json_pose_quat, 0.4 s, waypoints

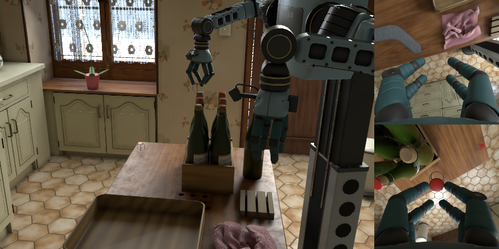R 311 -386 340, 1 0 -100, 70 -72 1, 25, tips 19 -20 131, 19 21 131, -19 12 129, -19 -13 129. L 307 439 393, 0 0 -100, -52 -85 0, 38, tips 19 27 131, 19 -27 131, -19 -27 131, -19 26 131. Base. Camera 585 1169 724, -13 -93 -34, -99 14 1
{"right": {"position": [0.311, -0.386, 0.340], "rotation": [0.002, 0.927, 0.375, 0.006], "gripper": 0.025, "thumb": [0.019, -0.020, 0.131], "index": [0.019, 0.021, 0.131], "middle": [-0.019, 0.012, 0.129], "ring": [-0.019, -0.013, 0.129]}, "left": {"position": [0.307, 0.439, 0.393], "rotation": [0.000, 0.962, -0.273, 0.000], "gripper": 0.038, "thumb": [0.019, 0.027, 0.131], "index": [0.019, -0.027, 0.131], "middle": [-0.019, -0.027, 0.131], "ring": [-0.019, 0.026, 0.131]}, "base": [0.000, 0.000, 0.000]}

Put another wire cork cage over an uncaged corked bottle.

{"right": {"position": [0.312, -0.327, 0.383], "rotation": [0.002, 0.918, 0.396, 0.001], "gripper": 0.010, "thumb": [0.019, -0.016, 0.130], "index": [0.019, 0.014, 0.129]}, "left": {"position": [0.308, 0.439, 0.393], "index": [0.019, -0.028, 0.131], "middle": [-0.019, -0.026, 0.131]}}
